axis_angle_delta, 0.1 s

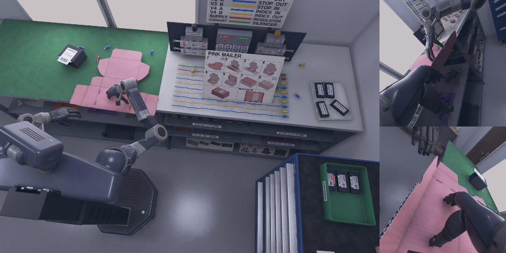R 532 -35 865, 2 2 -100, 20 98 3, 96, tips 15 -12 122, 21 106 124, 4 107 125, -13 107 121, -28 105 102. L 363 191 881, 16 -20 -97, -61 75 -26, 73, tips 15 -3 125, 21 -92 126, 4 -91 126, -13 -92 122, -27 -91 109. Base. Camera -122 -560 2140, 38 5 -92, 11 -99 -1

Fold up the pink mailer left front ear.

right position: -0.2 0.1 -1.5; rotation: -0.71 0.54 0.45 2.3; gripper: 8.9; thumb: -0.5 0.5 0.0; index: 0.0 0.1 0.0; middle: 0.2 0.0 0.1; ring: 0.0 0.0 0.0; little: 0.0 0.0 0.0
left position: 1.9 0.3 -1.9; rotation: -0.05 0.51 -0.86 0.2; gripper: 9.6; thumb: 0.1 1.6 -0.1; index: 0.0 -1.4 -0.1; middle: 0.0 -1.5 0.0; ring: 0.0 -1.4 0.0; little: 0.0 -1.2 -0.5
base: 0.0 0.0 0.0
